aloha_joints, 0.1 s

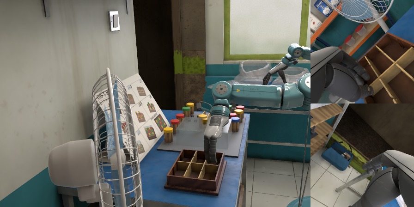R joints -26 42 16 144 32 -76 26, 316 -332 869, -6 0 -100, 100 0 -6, 96, tips 15 -12 123, 21 106 124, 4 106 125. L joints 30 53 -15 74 12 -91 88, 449 639 848, -1 9 -100, 4 -99 -9, 12, tips 15 -34 125, 22 -61 126, 4 -60 125. Torso joints 307. Base. Camera 222 1514 1300, 41 -87 -28, -91 -41 -6
[0.528, 0.919, -0.267, 1.294, 0.206, -1.586, 1.535, 0.12, 0.015, -0.034, 0.125, 0.022, -0.061, 0.126, 0.004, -0.060, 0.125, -0.452, 0.740, 0.283, 2.512, 0.556, -1.326, 0.452, 1.00, 0.015, -0.012, 0.123, 0.021, 0.106, 0.124, 0.004, 0.106, 0.125, 0.307, 0.000, 0.000, 0.000]

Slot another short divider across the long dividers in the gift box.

[0.542, 0.956, -0.249, 1.443, 0.246, -1.692, 1.474, 0.14, 0.016, -0.033, 0.125, 0.022, -0.061, 0.125, 0.004, -0.060, 0.125, -0.451, 0.740, 0.282, 2.511, 0.557, -1.325, 0.452, 1.00, 0.015, -0.012, 0.123, 0.021, 0.106, 0.124, 0.004, 0.106, 0.125, 0.307, 0.000, 0.000, 0.000]
